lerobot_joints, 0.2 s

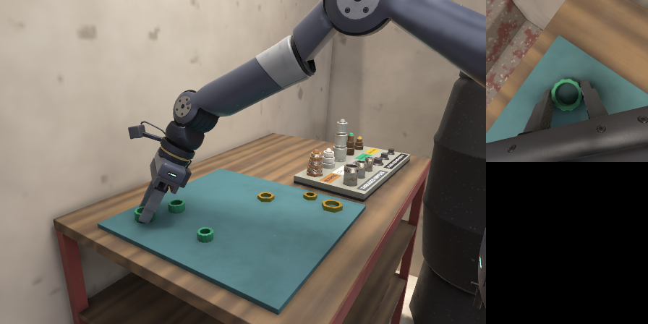R joints -13 72 46 28 42 123, 732 229 848, 30 39 -87, 79 -61 0, 40. Torso joints 530. Base. Camera 204 628 1168, 55 -77 -32, -81 -59 0
{"j1.pos": -13.1, "j2.pos": 71.9, "j3.pos": 45.9, "j4.pos": 28.1, "j5.pos": 41.9, "j6.pos": 122.8, "grip.pos": 37, "t1.pos": 530.2, "forward.pos": 0.0, "left.pos": 0.0, "turn_left.pos": 0.0}

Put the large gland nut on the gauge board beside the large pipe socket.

{"j1.pos": -12.9, "j2.pos": 70.6, "j3.pos": 46.8, "j4.pos": 28.0, "j5.pos": 42.4, "j6.pos": 122.8, "grip.pos": 1, "t1.pos": 530.3, "forward.pos": 0.0, "left.pos": -0.1, "turn_left.pos": 0.0}
